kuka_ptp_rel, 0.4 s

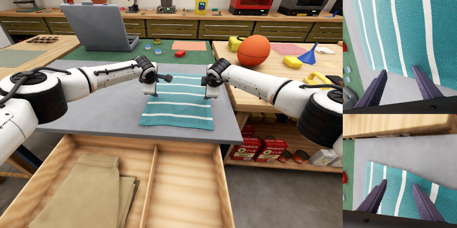R joints 85 6 -98 39 -115 48 136, 789 -107 905, 66 0 -75, -75 0 -66, 64. L joints 87 13 -102 45 67 -46 -43, 789 151 904, 67 0 -75, -75 0 -67, 64. Torso joints 348. Base. Head 6 43. Camera 152 8 1322, 73 7 -68, 10 -100 0

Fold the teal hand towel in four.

R: PTP_REL {A1 -0.75, A2 -0.86, A3 0.09, A4 -1.91, A5 0.21, A6 -0.84, A7 -0.89}
L: PTP_REL {A1 -0.78, A2 -0.69, A3 0.14, A4 -1.49, A5 0.02, A6 0.67, A7 -0.59}
